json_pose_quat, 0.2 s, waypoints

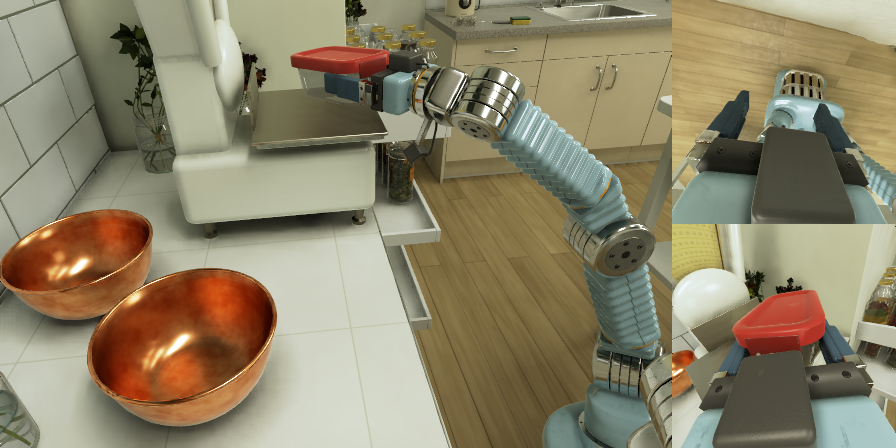R 566 -373 1222, 65 -76 0, -76 -65 0, 85. L 425 203 943, 0 0 -100, 0 -100 0, 94. Camera 658 341 1425, -6 -83 -55, -99 10 -4
{"right": {"position": [0.566, -0.373, 1.222], "rotation": [0.296, 0.642, -0.297, 0.641], "gripper": 0.085}, "left": {"position": [0.425, 0.203, 0.943], "rotation": [0.000, 1.000, 0.000, -0.001], "gripper": 0.094}}

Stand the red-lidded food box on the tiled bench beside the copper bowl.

{"right": {"position": [0.566, -0.371, 1.208], "rotation": [0.298, 0.640, -0.297, 0.642], "gripper": 0.094}, "left": {"position": [0.424, 0.203, 0.943]}}
